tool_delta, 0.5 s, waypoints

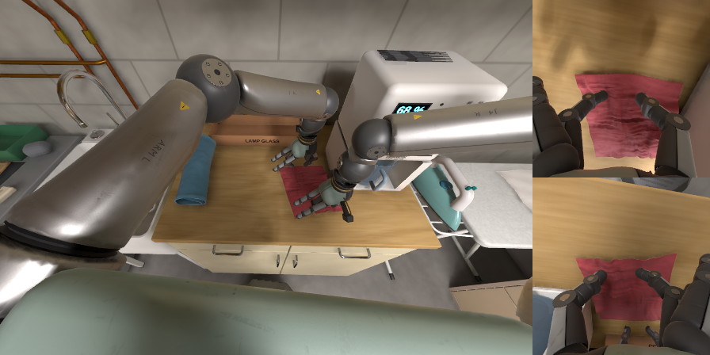R 201 541 278, -1 100 7, -98 1 -19, 41, tips 0 -31 145, 23 103 129, 0 28 146, -23 100 132. L 132 549 469, -1 100 10, 99 0 10, 39, tips 0 30 144, 23 -103 129, 0 -27 146, -23 -102 130. Base. Head 6 54. Camera 598, 0 81 59, 100 0 0

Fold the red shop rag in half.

R500501500500500501499t500500500i500500500m500499500r500503497 L501524496501502490502t500502501i500500500m500498501r500500499 B500500500
